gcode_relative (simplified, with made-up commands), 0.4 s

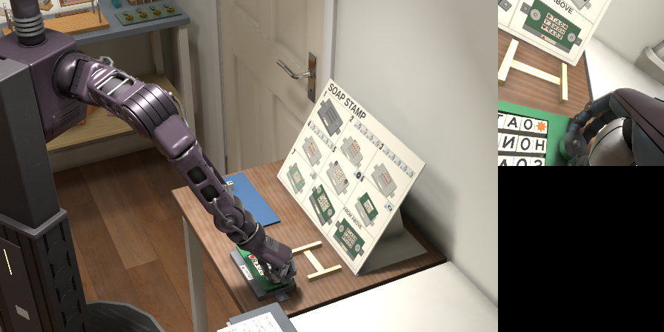R 34 -667 44, 0 0 -100, 45 -89 0, 17, tips 6 23 103, 22 53 105, 4 52 105, -8 36 47, -18 35 43. Base. Camera -953 -1270 1140, 68 46 -57, 55 -84 -3

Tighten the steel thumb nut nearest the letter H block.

G91 G1 X-0.1 Y0.3 Z-1.0 A-0.3 B0.0 C-4.8 S1.5
